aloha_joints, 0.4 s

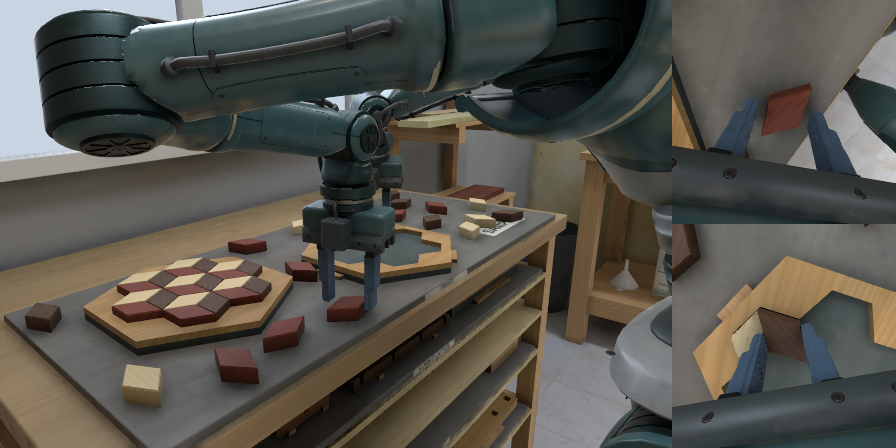R joints 91 7 -110 73 -92 76 -64, 524 -29 59, 11 -14 -98, -75 -66 1, 35. L joints 78 59 -101 133 70 -79 12, 311 203 42, 1 0 -100, -90 -43 -1, 51. Torso joints 431. Base. Camera -160 575 314, 77 -58 -28, -61 -80 -2
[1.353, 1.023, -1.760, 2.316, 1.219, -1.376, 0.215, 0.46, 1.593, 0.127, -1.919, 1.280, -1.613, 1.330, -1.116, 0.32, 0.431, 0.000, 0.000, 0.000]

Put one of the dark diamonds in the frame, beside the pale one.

[1.347, 1.022, -1.764, 2.312, 1.211, -1.371, 0.216, 0.46, 1.591, 0.125, -1.920, 1.277, -1.615, 1.327, -1.115, 0.00, 0.431, 0.000, 0.000, 0.000]
